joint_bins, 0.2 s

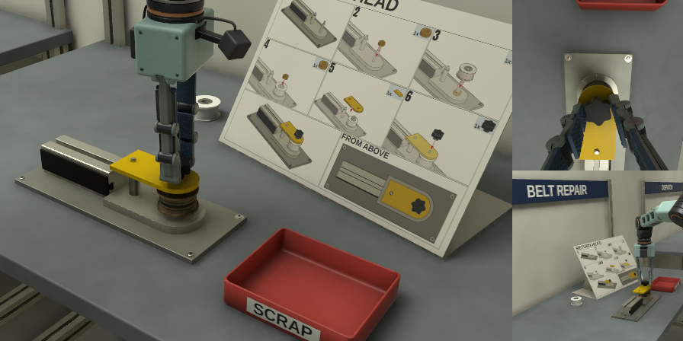R joints 131 -46 98 104 47 75 26, 484 -51 100, 0 0 -100, -95 -32 0, 34. Torso joints 286. Camera -69 -547 504, 72 49 -49, 58 -81 5

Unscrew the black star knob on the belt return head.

132 143 143 128 112 117 56 0 128
